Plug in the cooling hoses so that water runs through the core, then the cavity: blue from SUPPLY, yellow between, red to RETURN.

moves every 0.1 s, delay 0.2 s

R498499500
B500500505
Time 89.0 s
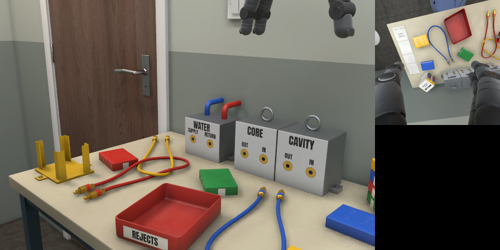C516 R537500395499600500449500586152t500408677i515590678m485590678e521395287

B500500516
B500500531
B500500546
B500500557
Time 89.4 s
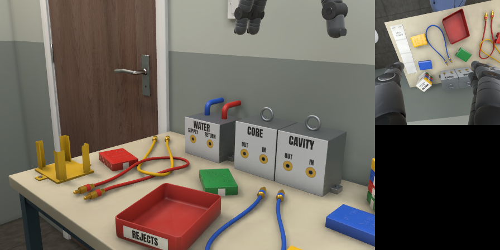C516 R535500400499600500446499584152t500408677i515590678m485590678e522395290

B500500564
R498498500 B500500568
B500500567
B500500562
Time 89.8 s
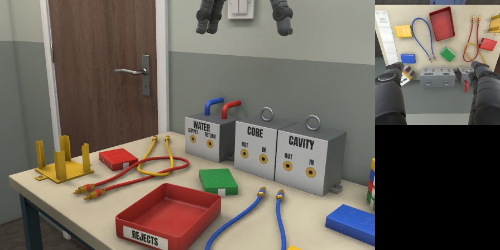C516 R520500429499600500432499573152t500408677i515590678m485590678e527395316

B500500555
B500500543
B500500528
B500500512
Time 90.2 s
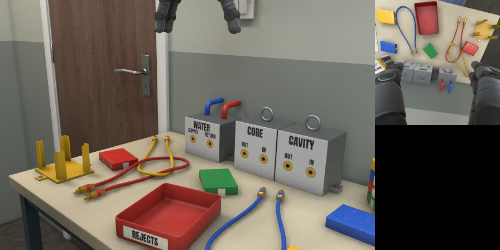C516 R501500453499600499420500560152t500408677i515590678m485590678e528395345

hold
hold
hold
hold
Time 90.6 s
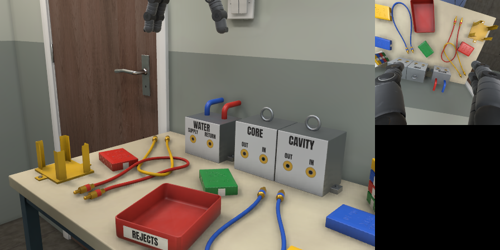C516 R497500457499600500418500557152t500408677i515590678m485590678e527395353

hold
hold
hold
hold
hold
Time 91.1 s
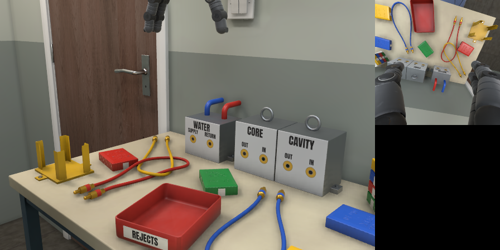C516 R497500457499600500418499557152t500408677i515590678m485590678e527395353

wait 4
R501502498t500503500i500497500m500497500
R504507496500499500500t500512500i500489500m500489500
R508514494500498500500i500488500m500488500
R512520492500498500500t500510499i500490499m500490499
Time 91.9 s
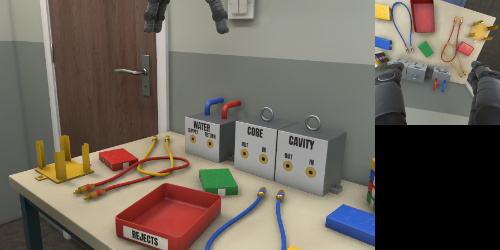C516 R497500457499600500418500557152t500409677i515589678m485589678e528395353

R517527490500497500500t500508499i500490499m500490499
R521533488500496499500t500507500i500489500m500489500e518517492
R523537486500495499500t500506500i500488500m500488500e519518491
R523538485500495500500t500506500i500488500m500488500e520521491
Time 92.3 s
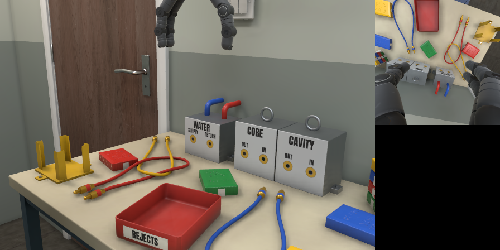C516 R503510454499600499416499554128t500424677i515574678m485574678e534401351

R524538485500496500500t500507500i500488500m500488500e521522490
R524538486501496499500t500508500i500488500m500488500e520523491
R523537486501495499500t500508500i500488500m500488500e525532490
R523538486500495499500t500509500i500488495m500488495e528539490
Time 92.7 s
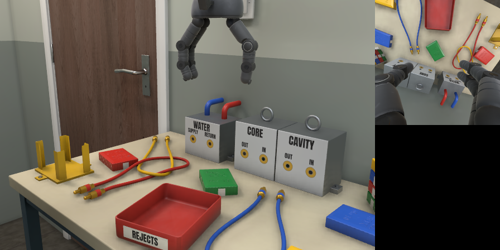C516 R513525448499600499412499548108t500431677i515561678m485561678e542409347

R524538486500496499500t500509500i500488490m500488490
R524538486500496500500t500510500i500486483m500486483
R523537485500495500500t500509500i500488487m500488487e521534488
R524537485500495499500t500512493i500490493m500490493e522540487
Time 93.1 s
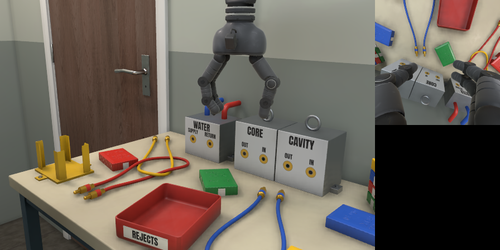C516 R526545441500600500409500541078t500442677i515543673m485543673e552423342

R524537486501496499500t500512487i500490498m500490498e517534488
R522536487501496499500t500512484i500488500m500488500e514528488
R519532488501497499500t500511489i500495500m500495500e515534488
R516528489500497499500t500509494i500495500m500495500e514534489
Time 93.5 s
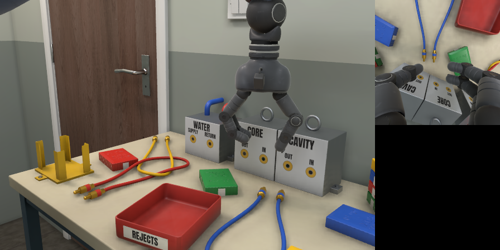C516 R537563435499600499406499534048t500458670i515528660m485528660e560438337

R514522492t500507498
R510516494500499499500t500505500
R505511496500499499500t500505500
R502506497t500507500
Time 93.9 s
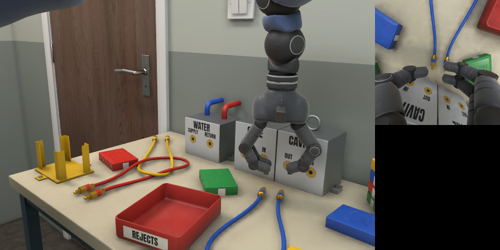C516 R545576430500600500405500530028t500470658i515521660m485521660e566449333

R501501499
Rt500502499i500498499m500498499
Rt500505497i500495497m500495497
Rt500501500i500501500m500501500
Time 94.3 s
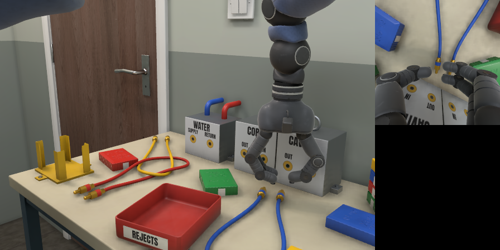C516 R547580429500600500404500529021t500476659i515520660m485520660e566452332

Ri500502501m500502501
hold
R498498500
R497497500
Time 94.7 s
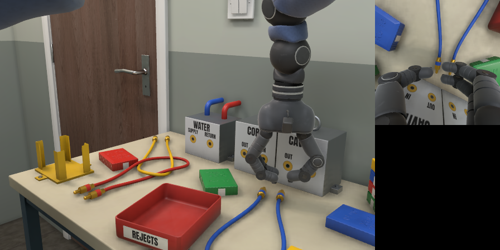C516 R547580429500600500404500529017t500479658i515519660m485519660e566452332

R497497500
hold
hold
hold
hold
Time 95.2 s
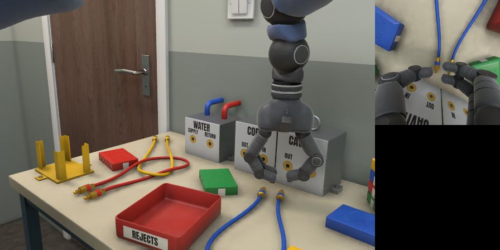C516 R547580429500600500404500529018t500479658i515519660m485519660e566451332

hold
R498503498t500498500i500502500m500502500
R498508495
R499514493
R500517493e506518494
R503514494500503500500e507521491
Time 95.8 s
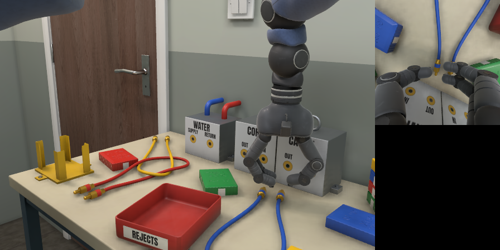C516 R547583428501600500404501529021t500477658i515521660m485521660e567453332

R507509494500505500500e506518489
R509505494500506500500
R511503493500508500500
R514501492500508500500
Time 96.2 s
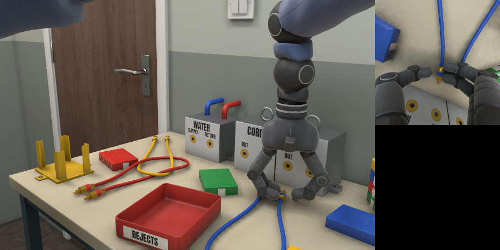C516 R549589425500600500406500534022t500477658i515521660m485521660e569460329

R514499492500507500500
R510492494500506499500
R503485497500504499500
R490481506500499500500
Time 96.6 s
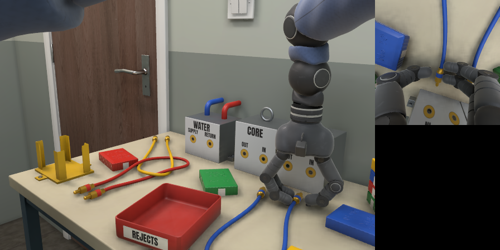C516 R555590422500600500410500544022t500477658i515521660m485521660e570462324

R478481514500495500500e497490514
R471486520500492500500e495488525
R468493522500491500500
R471496519500492500500
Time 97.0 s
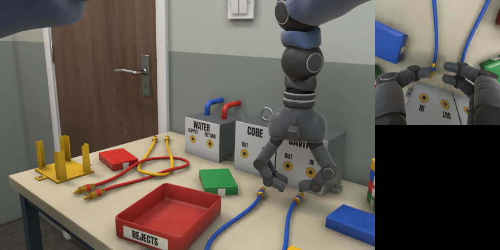C516 R550582425500600500409500542022t500477658i515521660m485521660e569459325

R478496514500493500500
R485496509500495500500
R490498505
R495499502
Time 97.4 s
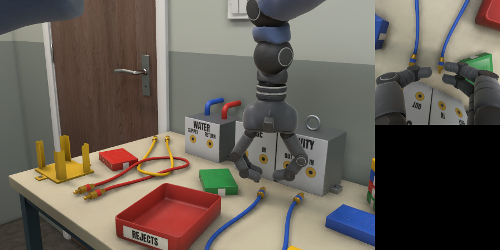C516 R540581433500600500405500531022t500477658i515521660m485521660e567456336

R498498501
hold
hold
hold
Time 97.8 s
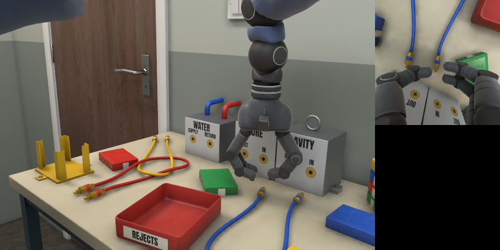C516 R538581434500600500405500530022t500477658i515521660m485521660e567456339

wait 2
R498502497
R498506494
R498511490e503506493
R498514489
R501513491
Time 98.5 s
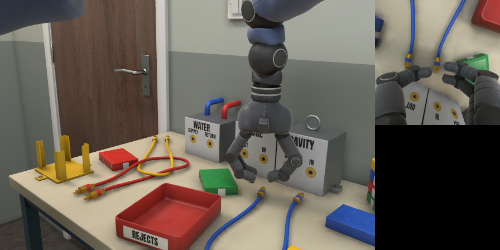C516 R538582433500600500405500530022t500477658i515521660m485521660e567457338

R504511495500501500500
R506507496
R506505496500501500500
R503504497
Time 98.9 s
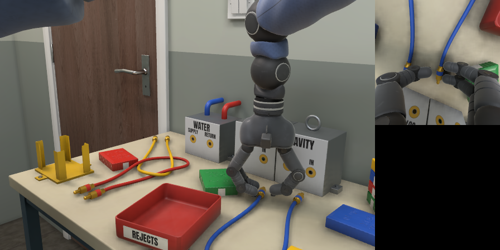C516 R539589429500600500405500531022t500477658i515521660m485521660e568460336

R499504499500501500500
R496503501
R496502502
R497502501t500500501i500501501m500501501
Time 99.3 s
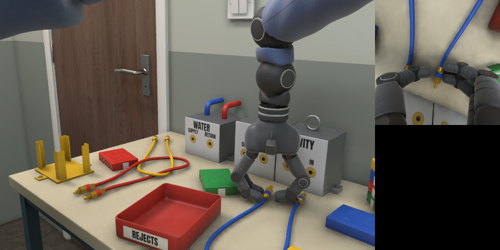C516 R540591428500600500405500532022t500477658i515521660m485521660e569461335

Ri500502501
Ri500502502m500502502
Ri500503502
Rm500503502
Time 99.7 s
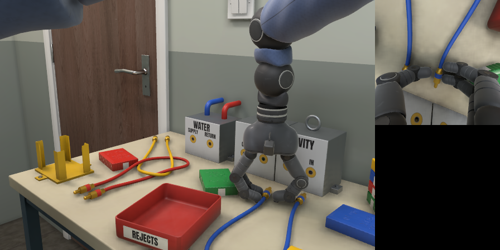C516 R540591429500600500405500532021t500477658i515520659m485520659e569462335

Rt500500502
Ri500503502
hold
Ri500503502m500503502
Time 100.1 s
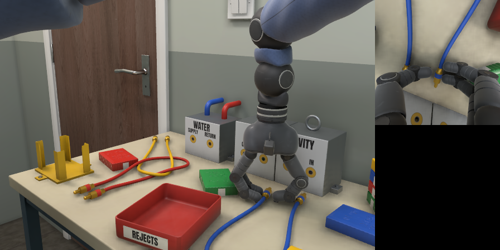C516 R540591429500600500405500532021t500477658i515521659m485520659e569462335

Rt500499501
Ri500504502m500504502
Rt500504501i500498502m500498502
Ri500496501m500496501
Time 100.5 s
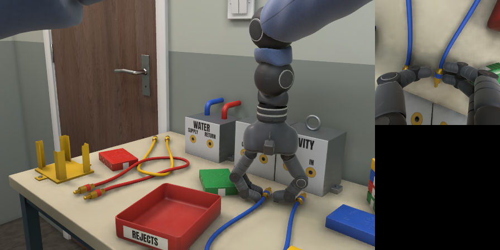C516 R540591429500600500405500532021t500477659i515521660m485521660e569462335

Rt500504500i500495500m500495500
Rt500504500i500495500m500495500
Ri500495500m500495500
Rt500498500m500500501
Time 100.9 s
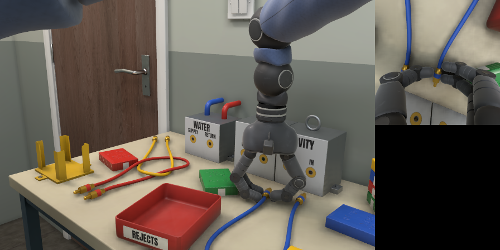C516 R540591429500600500405500532014t500481659i515518660m485518660e569462335

Ri500495500m500501500
Ri500495500
hold
Ri500496501
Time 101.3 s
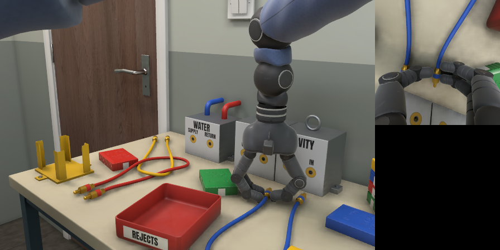C516 R540591429500600500405500532011t500481658i515513659m485515659e569462335

Ri500496501
Ri500496501
R499502499t500505498i500497498m500497499
Rt500515493i500490494m500489495
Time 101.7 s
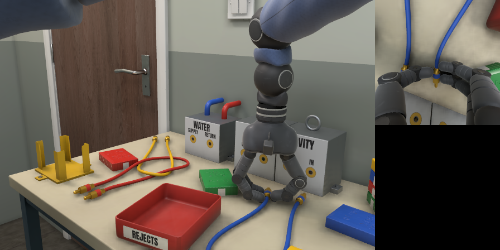C516 R540591429500600500405500532011t500480658i515511660m485516659e569462335

Rt500523486i500483489m500482490
Rt500524484i500481488m500480489
Rt500523485
R499499499i500481489
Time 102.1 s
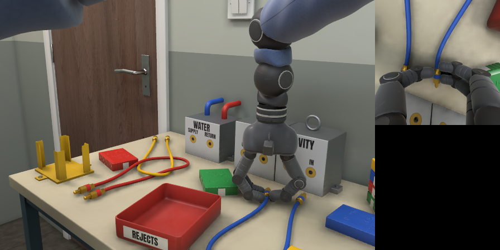C516 R540591429500600500405500532007t500483657i515510658m485515658e569462335

R499495499t500523485
R498486499i500480489
R497476500t500521487i500482490m500482491e498488495
R494467501500501499500t500518489i500484491m500484492e496482497
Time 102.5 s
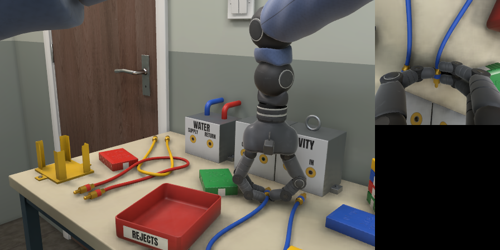C516 R540590429500600500405500532006t500484657i515510659m485515659e569462335

R490459503500502499500t500517490i500485492m500484493e495481498
R485454506500503500500e494480500
R480453509500504500500t500520488i500483490m500482491e493478504
R473457516499504500500t500523485i500481488m500480488e491478516
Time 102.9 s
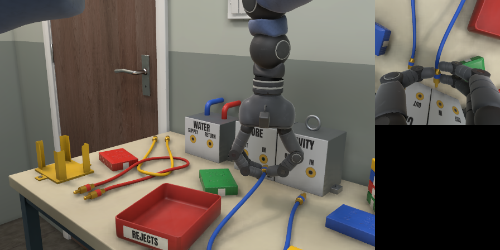C516 R537575430500600500406500534006t500484658i515510660m485515660e567454333

R467463522499504500500t500525483i500479487m500478487e488477526
R463474528499503500500e482469534
R461482531500503501500e480472538
R460489534500503501500e483486541
